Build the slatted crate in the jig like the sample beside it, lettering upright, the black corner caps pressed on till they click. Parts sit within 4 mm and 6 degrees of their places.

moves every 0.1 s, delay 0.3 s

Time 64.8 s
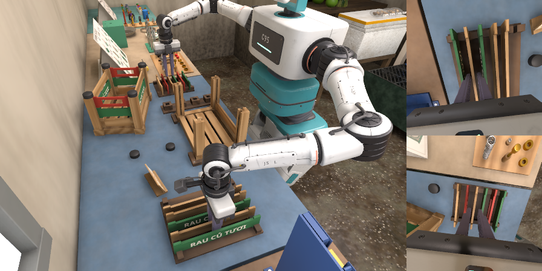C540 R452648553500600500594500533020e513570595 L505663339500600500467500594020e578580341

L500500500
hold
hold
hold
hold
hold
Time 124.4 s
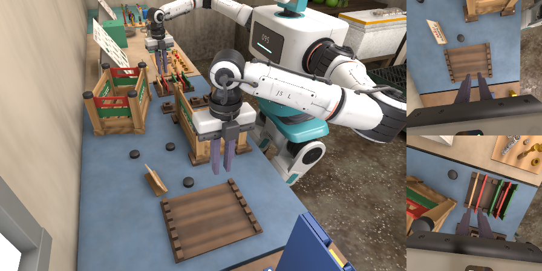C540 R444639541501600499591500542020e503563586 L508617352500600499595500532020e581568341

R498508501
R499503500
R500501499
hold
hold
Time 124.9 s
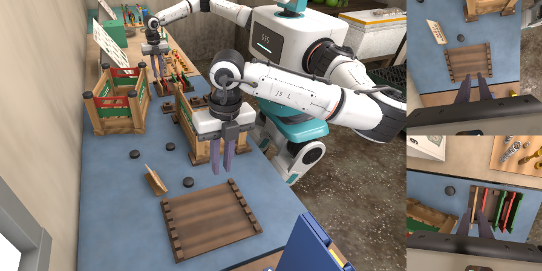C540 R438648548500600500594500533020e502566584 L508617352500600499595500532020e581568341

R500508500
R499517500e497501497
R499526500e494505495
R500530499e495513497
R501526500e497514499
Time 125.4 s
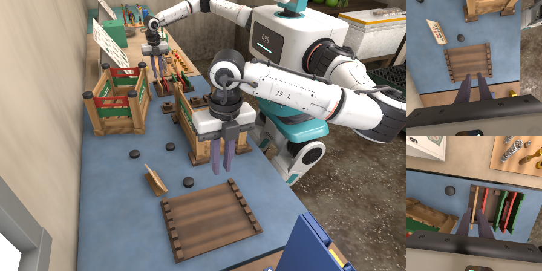C540 R438650548500600500594500533020e501566584 L509617352500600499595500532020e581568341

R500517500
R500508500
hold
R500500500
R500499500500500500480
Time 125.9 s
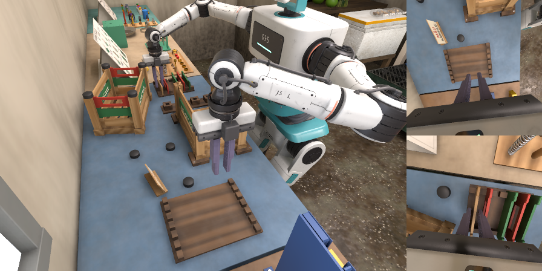C540 R437663548500600500594500533020e499571583 L508617352500600499595500532020e581568341

hold
R500500500
hold
hold
hold
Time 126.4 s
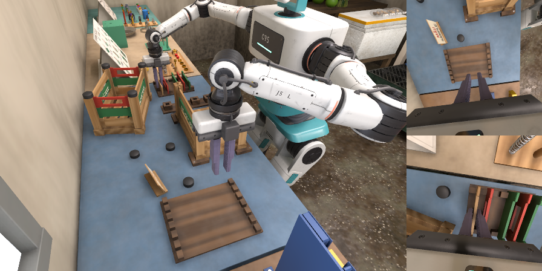C540 R437663548500600500594500533006e499571583 L508617352500600499595500532020e581568341

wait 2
R500492500
R500481500
R500464499
R503451497501498500500
R508444490500493500500
R516444481500487499500
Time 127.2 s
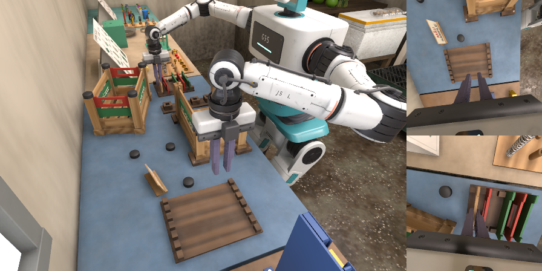C540 R438657548500600500594500533006e500570584 L508617352500600499595500532020e581568341

R525452471500480499500e504483500
R531462463500473499500e502485498
R535472459501470499500e499487495
R537480456500469499500e496488492
R538483455500468499500
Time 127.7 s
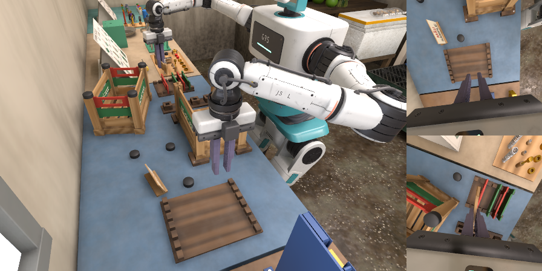C540 R446629537499600500583501556006e504562586 L508617352500600499595500532020e581568341

R538483456500468499500
R537483455499469499500
R537483455499469499500e489484479
R538483455499468499500e489481475
R537484456499469499500e488482471
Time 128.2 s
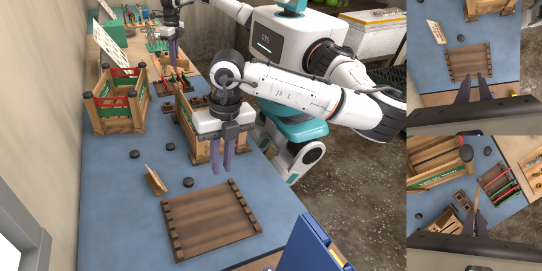C540 R465618516499600501542499591006e501555581 L508617352500600499595500532020e581568341

R534488460500472499500e488485470
R529494465500475499500e489489471
R521508476499483499500
R512521486499490500500
R505521494
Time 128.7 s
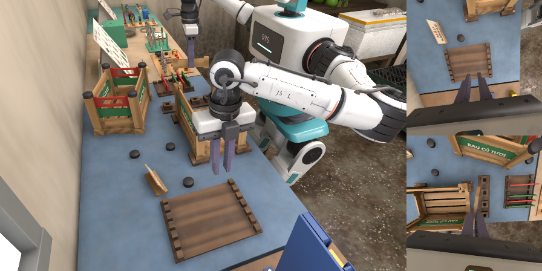C540 R485610492499600501485499599006e495546566 L508617352500600499595500532020e581568341

R501513498
R500507500
R499503500
R499501500
R500501500
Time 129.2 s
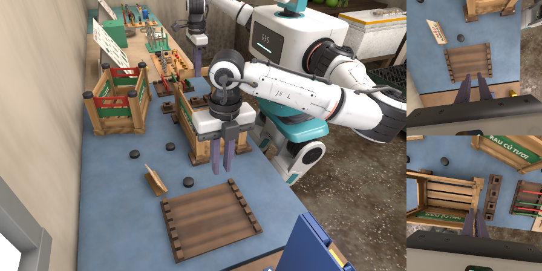C540 R491617485499600500467500595006e491547560 L508617352500600499595500532020e581568341

hold
hold
hold
R500504500
R500510500500500499500
R500515500
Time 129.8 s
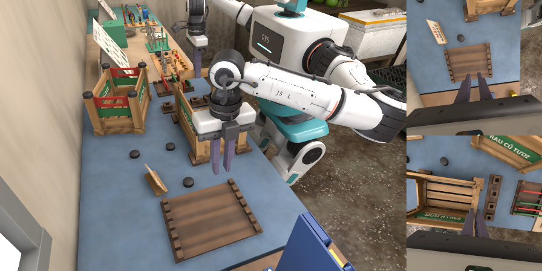C540 R491618485499600500468500595006e491548560 L508617352500600499595500532020e581568341

R500519500
R500530500e496509498
R500541500e494513497
R500547500
R500548500
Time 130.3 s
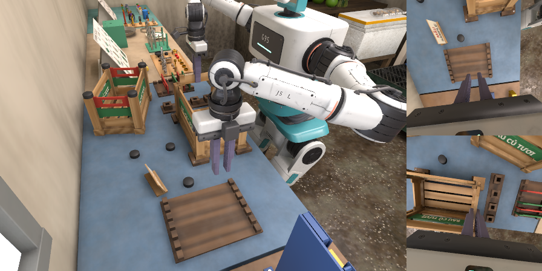C540 R491624485500600500468500595006e490551560 L508617352500600499595500532020e581568341

R500545500
R500540500
R500529500
R500517500e498505497
R500507500
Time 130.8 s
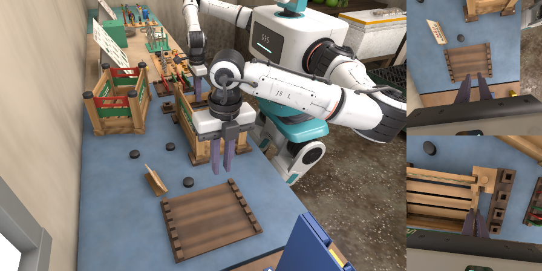C540 R491649485501600500467500595006e486561557 L508617352500600499595500532020e581568341

hold
hold
R500501500500500500514
hold
hold
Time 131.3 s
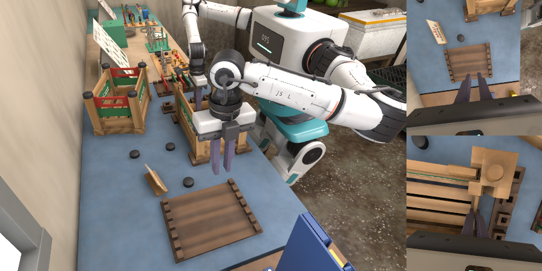C540 R491658485500600500467500595006e484565555 L509617352500600499595500532020e581568341

hold
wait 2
R500495500
R500487500
R500472501
R499455502500501500500
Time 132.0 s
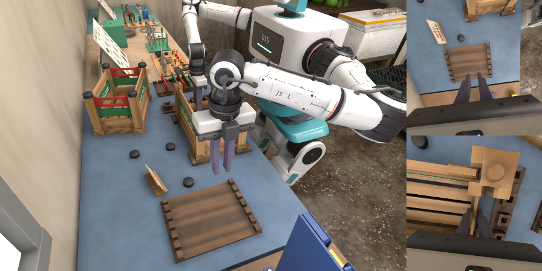C540 R491658485500600500468500595020e484565555 L508617352500600499595500532020e581568341

R496450507500505500500
R493454515500510500500e515479522
R488467527500516500500
R483484537501523500500
R480497545501528499500
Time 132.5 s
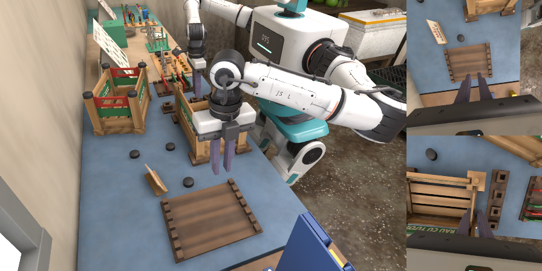C540 R490640486500600500471500596020e488557560 L508617352500600499595500532020e581568341

R478502548500531500500
R477505550500532500500
R477507551501532500500e526514531
R477508550501532500500e525513526
R477508549501532500500e524514523
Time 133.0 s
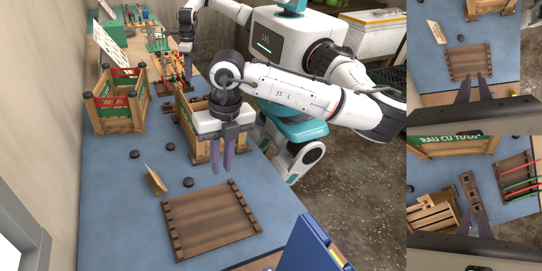C540 R480632510500600499522501598020e500558580 L508617352500600499595500532020e581568341

R477509550501532500500
R477509550501532501500
R478511547501530501500
R481515542501527500500
R485519532501520500500
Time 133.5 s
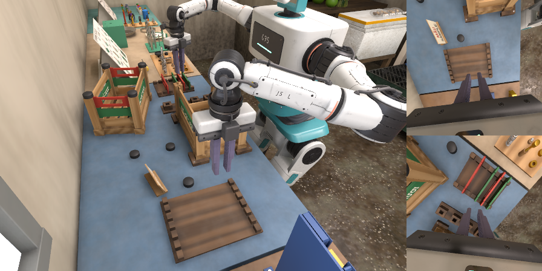C540 R467636538500600499575500566020e514567595 L508617352500600499595500532020e581568341

R491522518501511501500
R496519508501505501500
R499512503
R500505500
R500502499500500500500
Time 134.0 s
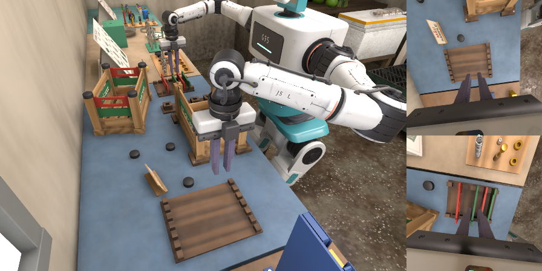C540 R459646555500600500594500534020e519572599 L508617352500600499595500532020e581568341

hold
hold
hold
R500507500
R499516500
R499526500
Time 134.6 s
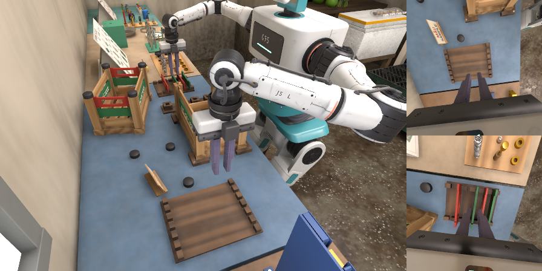C540 R459648555500600500594500533020e519573599 L508617352500600499595500532020e581568341

R500531500
R500526500
R500516500
R501508500
R500502500
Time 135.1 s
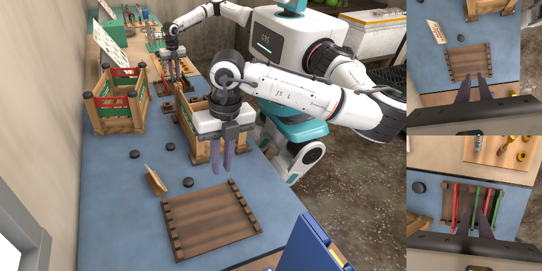C540 R458659555500600500594500533020e517574598 L508617352500600499595500532020e581568341

hold
R500500500499500500480
R500500500
R500500501500500500500
hold
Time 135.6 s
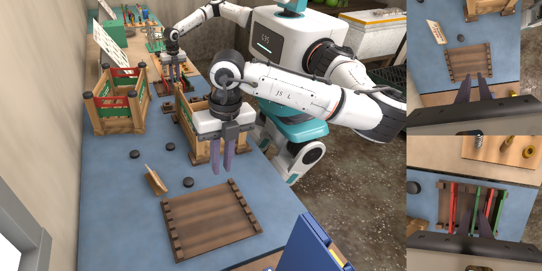C540 R458663555500600500594500533020e517575598 L508617352500600499595500532020e581568341

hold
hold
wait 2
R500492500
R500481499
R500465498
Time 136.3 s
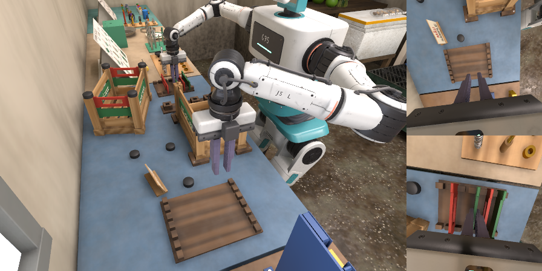C540 R458663555500600500594500533006e517575598 L508617352500600499595500532020e581568341

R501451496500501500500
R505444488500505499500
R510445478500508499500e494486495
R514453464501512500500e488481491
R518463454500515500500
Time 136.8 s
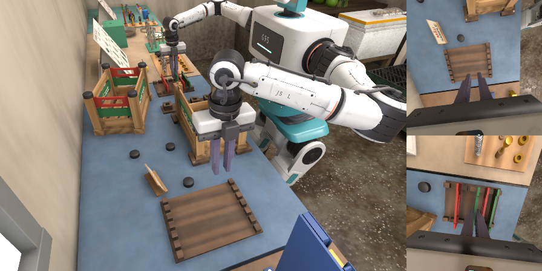C540 R458652555499600500594501533007e519574599 L508617352500600499595500532020e581568341

R522474447500517499500
R523481444500519499500
R523484442499520499500
R523485441498520500500e475474468
R524485441499520500500e476470464
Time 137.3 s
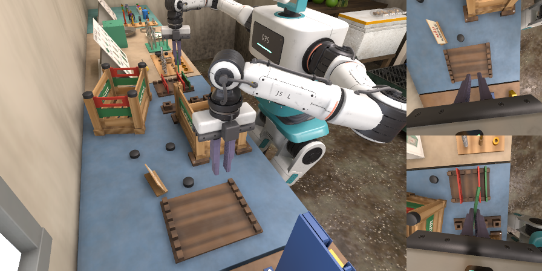C540 R467625534499600500600501509006e512564594 L509617352500600499595500532020e581568341

R524484441499519500500e478470459
R523484441499519500500e480472455
R523484441499520499500e484472451
R523485441498520499500
R523486440498520500500
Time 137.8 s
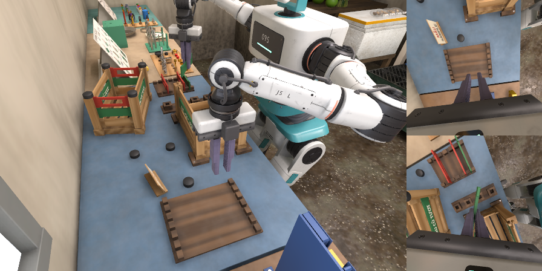C540 R480616502499600501596501472006e499549574 L508617352500600499595500532020e581568341

R523489440499520500500
R524491440499520500500e502479441
R524493440499520500500e507482441
R524494440499520500500e511487441
R523497440499520500500e514492441
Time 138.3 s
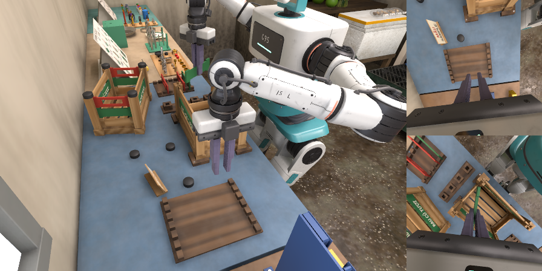C540 R493608470500600501578501438006e493535544 L508617352500600499595500532020e581568341

R523499440498519500500e517496443
R522503443498518500500
R519509450499516500500
R512519466499511500500
R506527481499506500500
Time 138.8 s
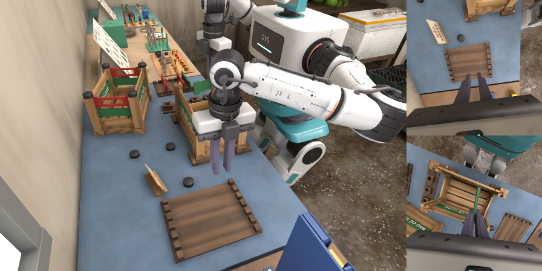C540 R507606437500600501550501413006e500529511 L508617352500600499595500532020e581568341

R502523492498503500500
R499514497
R499507500
hold
R499501500
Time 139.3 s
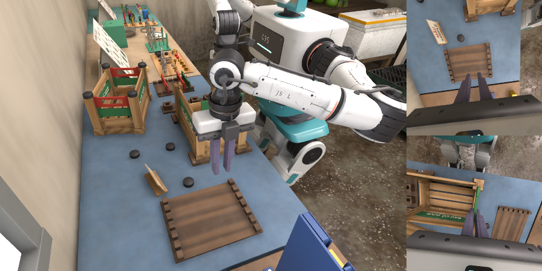C540 R514615421500600501534501406006e505534494 L508617352500600499595500532020e581568341

hold
hold
R500500500
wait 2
R500505500
R501510501
R501514500
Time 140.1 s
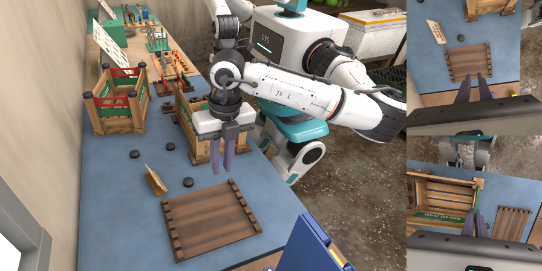C540 R513618421500600500533500406006e504534494 L508617352500600499595500532020e581568341

R500517500
R500528500
R500538500500500501500
R500542500
R500539500
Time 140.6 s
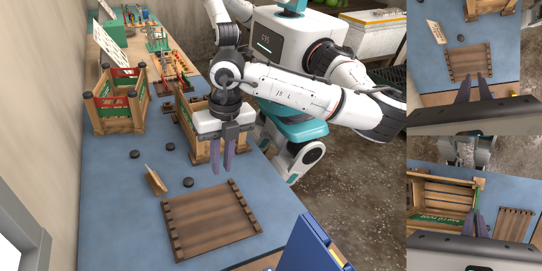C540 R514624421500600500533500406006e503536493 L508617352500600499595500532020e581568341

R500528500
R500516500
R500507500
hold
hold
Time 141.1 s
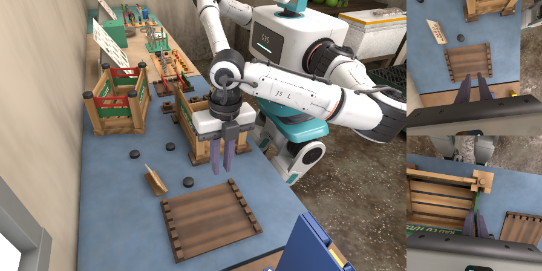C540 R513644421499600500533500406006e501545488 L508617352500600499595500532020e581568341

R500500500500500500514
hold
hold
hold
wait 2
R500496500
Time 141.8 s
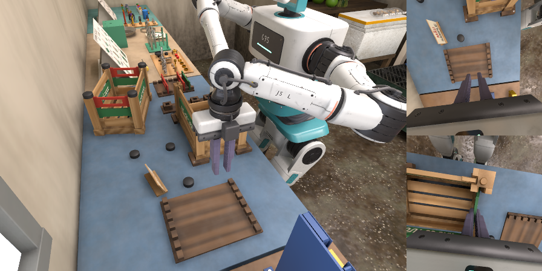C540 R514645421499600500533500406012e501546488 L508617352500600499595500532020e581568341

R500488500
R500473500
R500457500
R498447505500498500500
R496445514501495500500
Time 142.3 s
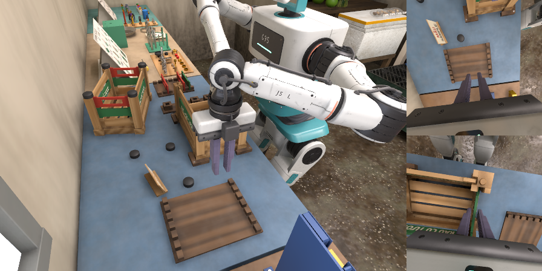C540 R514641421499600500533500406020e501544489 L508617352500600499595500532020e581568341

R492455527501491499500e497477533
R488472542500487499500
R485489553500483500500
R483503559501481500500
R482511561501480500500
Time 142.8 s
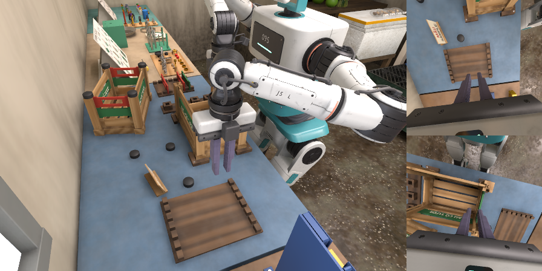C540 R511615430500600500543500410020e502532500 L509617352500600499595500532020e581568341

R482515561501480500500
R482515562501480500500
R482515562501479499500e497518562
R482515562501479499500e504520562
R483515562501480500500
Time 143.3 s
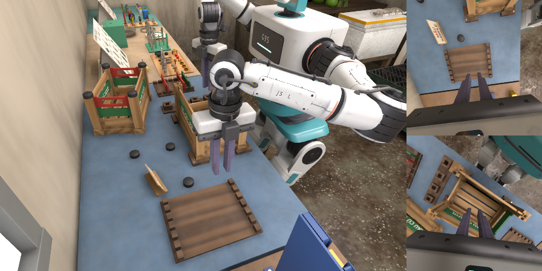C540 R501618462499600499573500431020e493533532 L508617352500600499595500532020e581568341

R483514561501480501500
R482514561502480500500
R482515562502480500500e527530554
R482515562501480500500e533532551
R482514562501480500500e537533546
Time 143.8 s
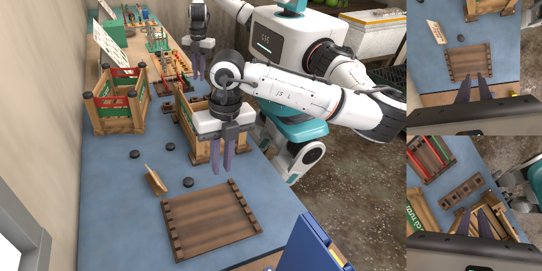C540 R493625493500600498592500461020e496546568 L508617352500600499595500532020e581568341

R481514563501480500500
R481514562502480501500
R482514562502480501500
R483516559501481500500
R484520553501483500500
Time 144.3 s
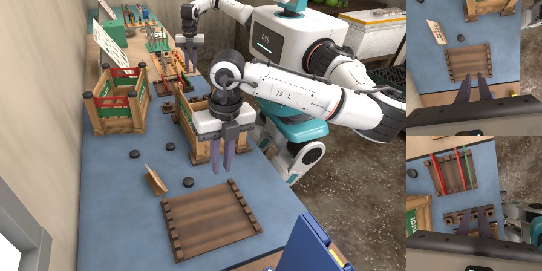C540 R482633530500600498600500502020e515565596 L508617352500600499595500532020e581568341

R488523540502487500500
R493524522502493500500
R497520509
R498512504 L500500500
R499505501
